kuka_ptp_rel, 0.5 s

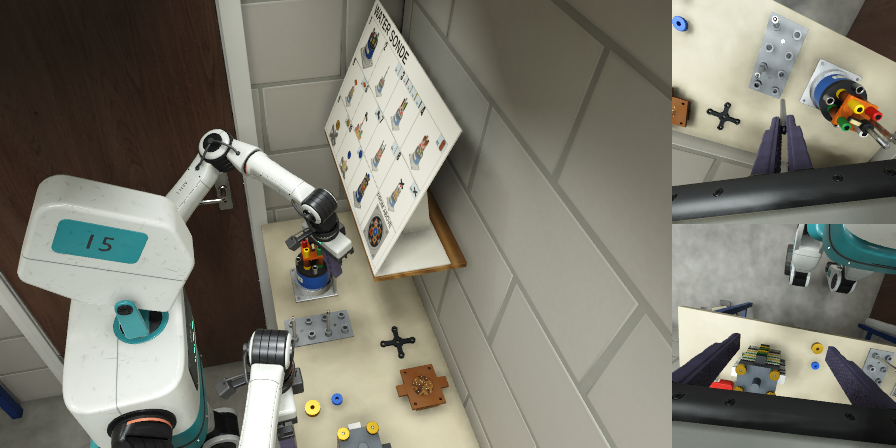R joints 139 52 -100 124 -49 97 -108, 295 -195 262, 0 0 -100, 0 100 0, 128. L joints 125 35 -112 96 -72 85 -96, 498 188 199, 16 8 -98, -47 88 0, 9. Torso joints 341. Base. Camera 280 -642 1254, 18 67 -72, 97 -25 1

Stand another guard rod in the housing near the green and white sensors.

R: PTP_REL {A1 -0.02, A2 -0.07, A3 -0.01, A4 -0.05, A5 -0.01, A6 -0.01, A7 0.00}
L: PTP_REL {A1 4.56, A2 6.69, A3 -0.73, A4 -7.80, A5 0.48, A6 9.14, A7 -3.14}
L: GRIP(0.0)
